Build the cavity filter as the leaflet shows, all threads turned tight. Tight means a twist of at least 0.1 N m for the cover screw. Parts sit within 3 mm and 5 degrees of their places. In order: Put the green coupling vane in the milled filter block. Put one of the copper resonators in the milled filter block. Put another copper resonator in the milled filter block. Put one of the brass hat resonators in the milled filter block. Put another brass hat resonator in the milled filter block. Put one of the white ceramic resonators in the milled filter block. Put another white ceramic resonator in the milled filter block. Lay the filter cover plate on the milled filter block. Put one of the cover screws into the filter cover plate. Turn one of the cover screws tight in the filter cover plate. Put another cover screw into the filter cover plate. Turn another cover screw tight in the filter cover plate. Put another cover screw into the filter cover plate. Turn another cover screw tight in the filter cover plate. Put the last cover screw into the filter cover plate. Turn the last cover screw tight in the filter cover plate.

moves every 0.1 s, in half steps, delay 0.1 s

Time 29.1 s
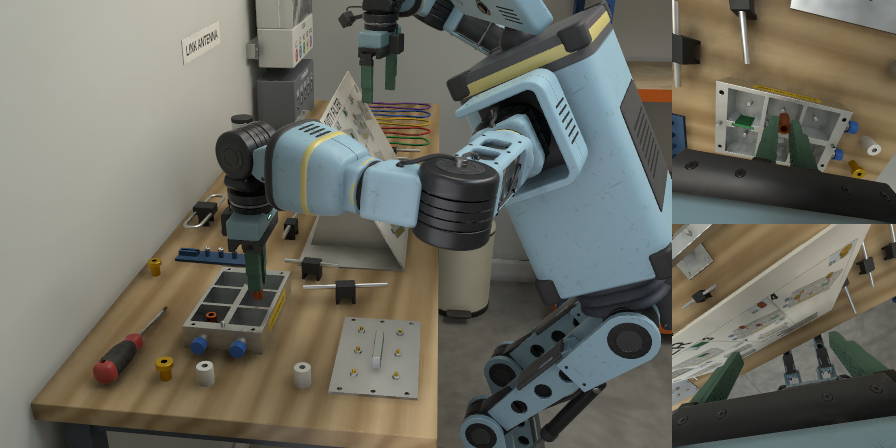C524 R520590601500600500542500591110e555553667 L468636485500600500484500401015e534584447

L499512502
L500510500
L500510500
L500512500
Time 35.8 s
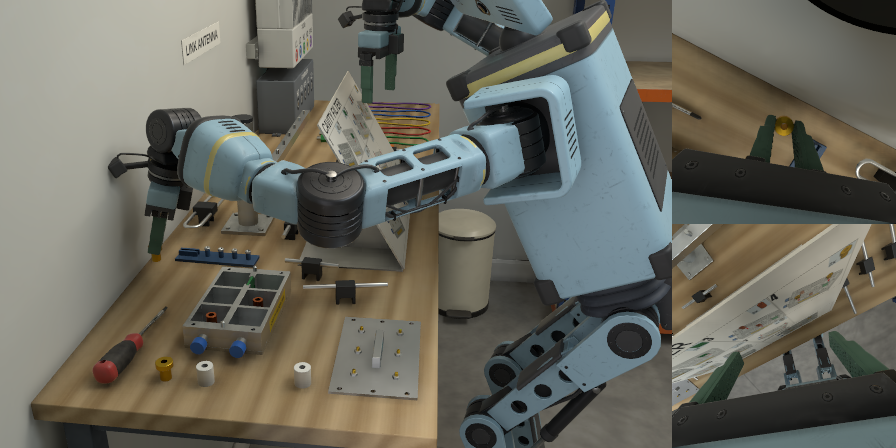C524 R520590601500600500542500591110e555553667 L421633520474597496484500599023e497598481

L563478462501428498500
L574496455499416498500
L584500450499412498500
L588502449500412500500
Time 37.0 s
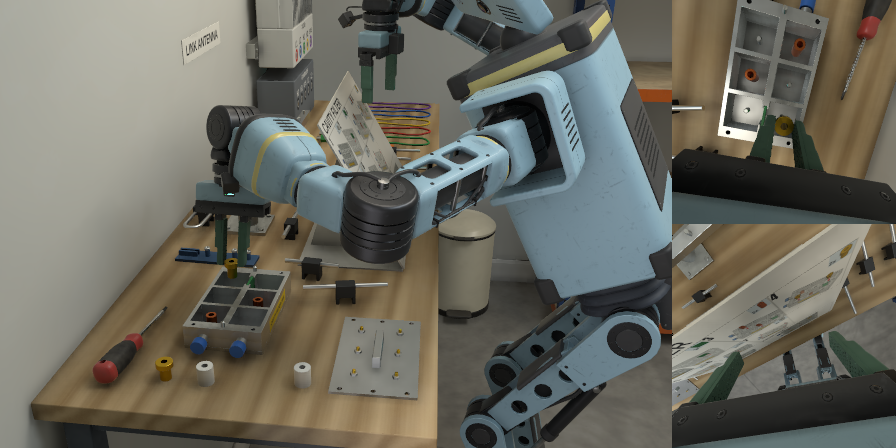C524 R520590601500600500542500591110e555552668 L456634500494596474401498516023e512595461

hold
L500504500
L500508500
L500510500
L498510499
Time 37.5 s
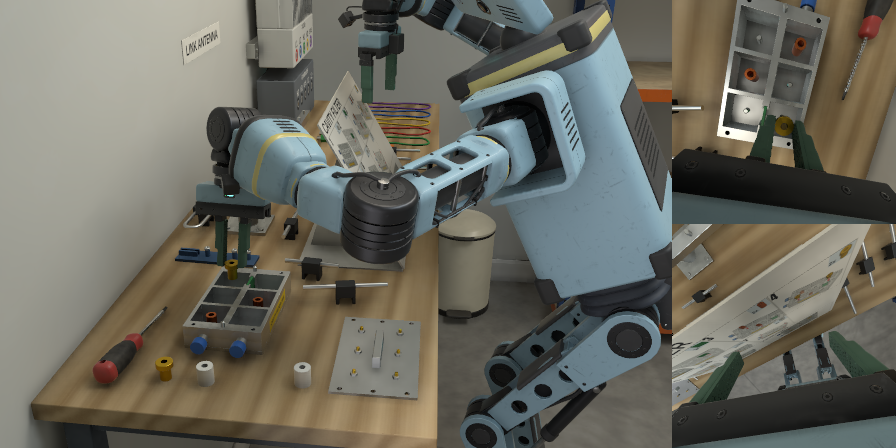C524 R520590601500600500542500591110e555552668 L456636500494596474401498516023e512595461

L498510501
L499510502
L500512500
L500512500
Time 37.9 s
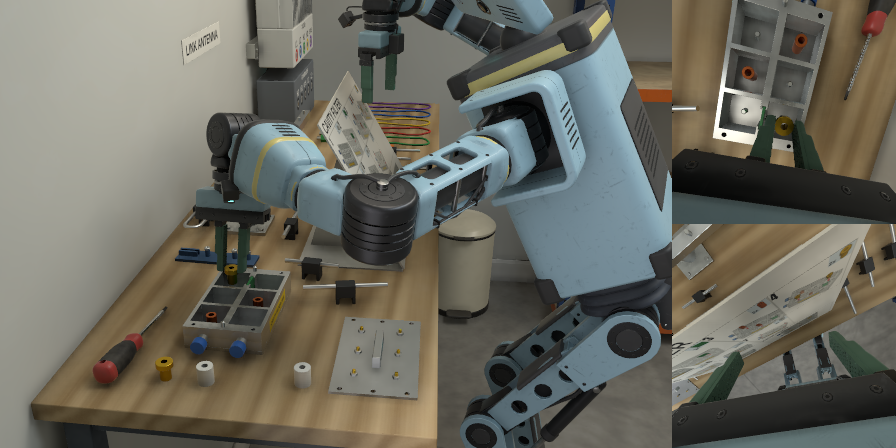C524 R520590601500600500542500591110e555552668 L455638501494596474401498516023e512596461

L500510500
L500510500
L500512500
L502512501
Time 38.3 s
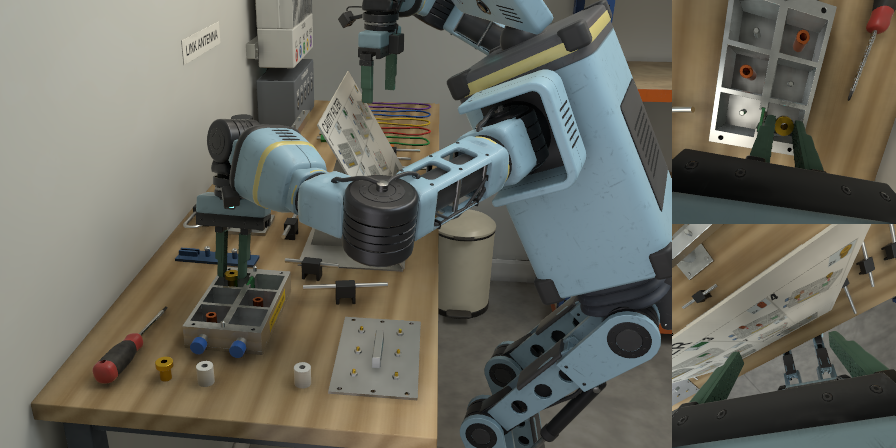C524 R520590601500600500542500591110e555552668 L455640500494596474401498516023e513596461

L500512500
L500512500
L500512500
L500508500
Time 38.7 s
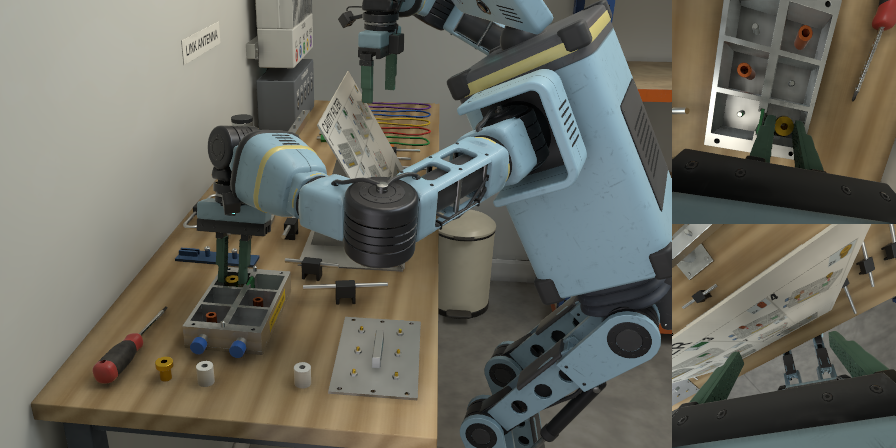C524 R520590601500600500542500591110e555552668 L455643500494596474401498516023e513597461

hold
hold
L500502500501500498510
L500502500501500498503
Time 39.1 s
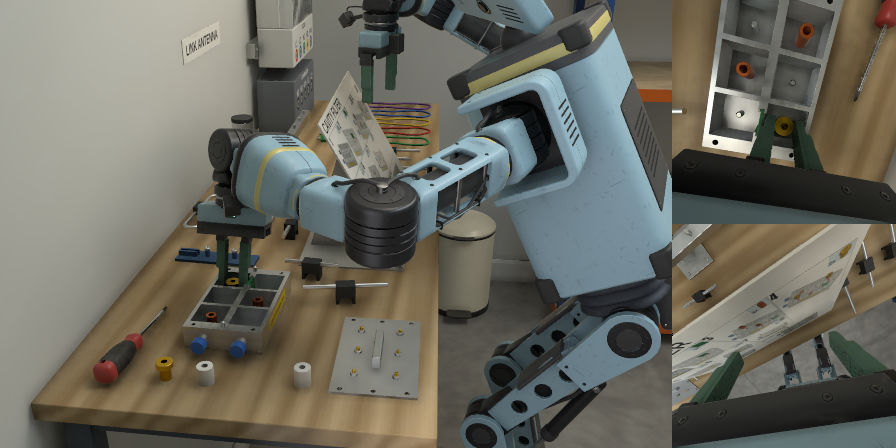C524 R520590601500600500542500591110e555552668 L456644500495596474401499516029e513597461

L500494500
L500478500
L498458491502496501500
L493442475504490501500
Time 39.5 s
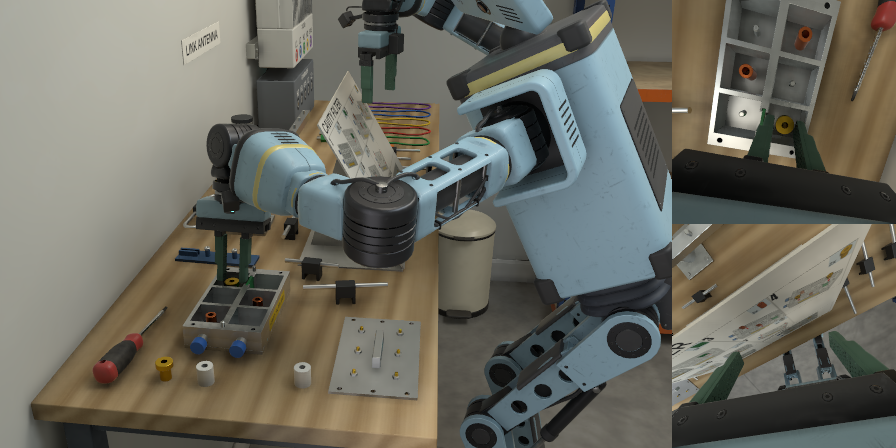C524 R520590601500600500542500591110e555552668 L455639500495597475401499515026e513596461

L484448449506480502500
L477478422512468501500
L472500404514460502521
L470508397514456502500
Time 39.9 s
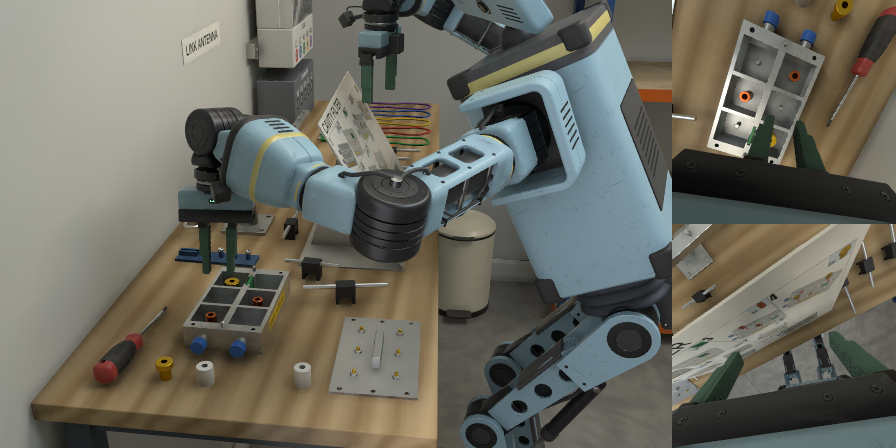C524 R520590601500600500542500591110e555552668 L451633484499598481400497493028e517593457

L467508399516456503500
L467506399515458505500
L467506401513458504500
L467506401513458504500
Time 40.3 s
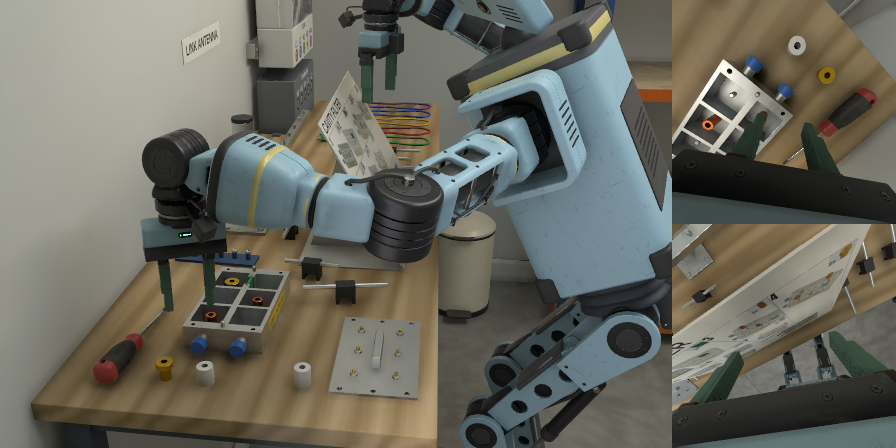C524 R520590601500600500542500591110e555552668 L444634461501600493408498460047e518592456

L470506416512464503500
L479504437508474502500
L487504465504486501500
L494500486
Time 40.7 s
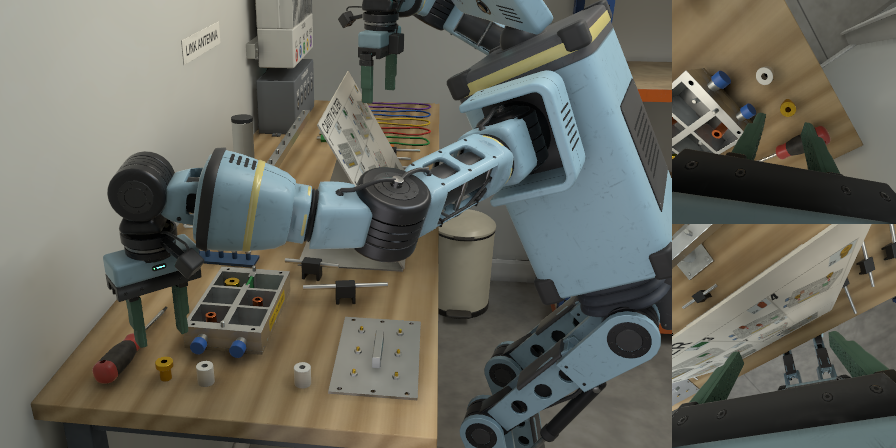C524 R520590601500600500542500591110e555552668 L439635447500600500419500442047e514593459

hold
hold
hold
L502516499500498500500
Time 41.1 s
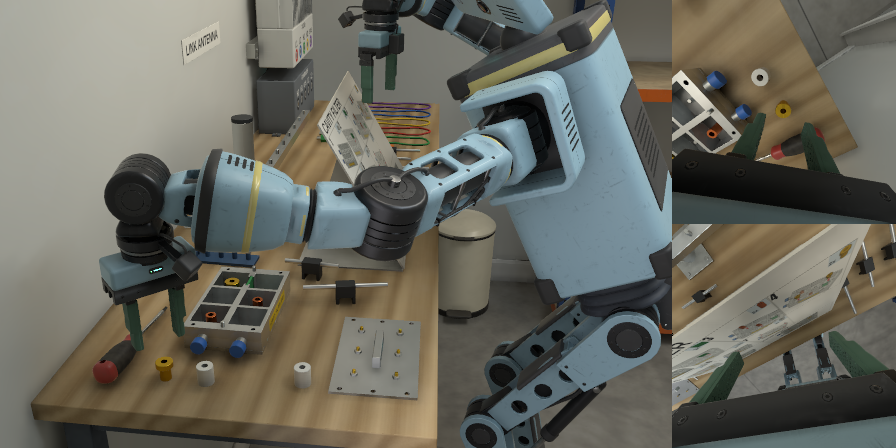C524 R520590601500600500542500591110e555552668 L439635447500600500419500442047e514593460

L504530499
L505536497
L502534499
L502530501
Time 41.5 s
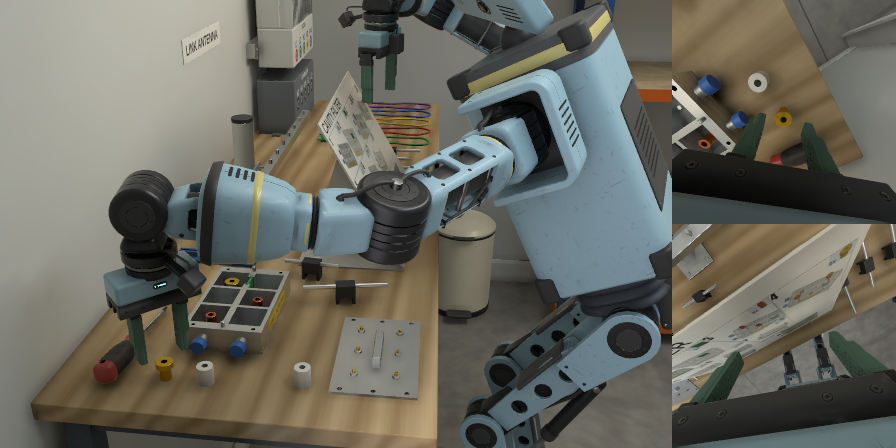C524 R520590600500600500542500591110e555552668 L440642446500600500419500441047e516594458

L500524500
L500512500
L500504500
hold
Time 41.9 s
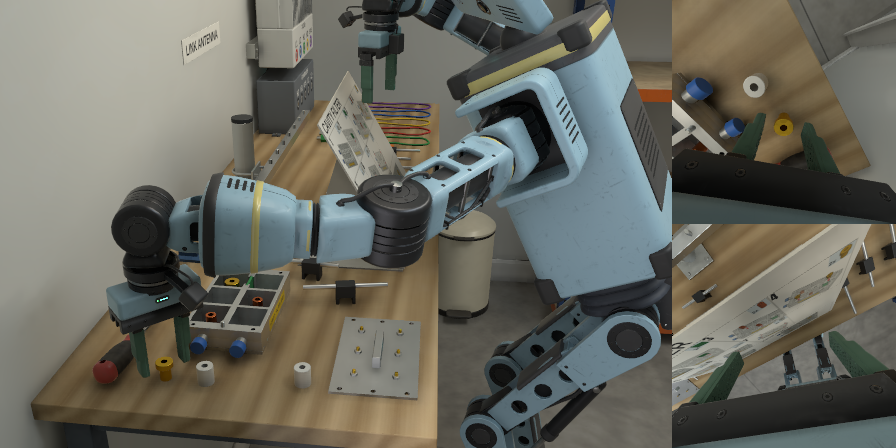C524 R520590601500600500542500591110e555552668 L440645446500600500419500441047e516595458

L500500500500500500460
L500500500500500500460
L500500500500500500460
L500500500500500500472
hold
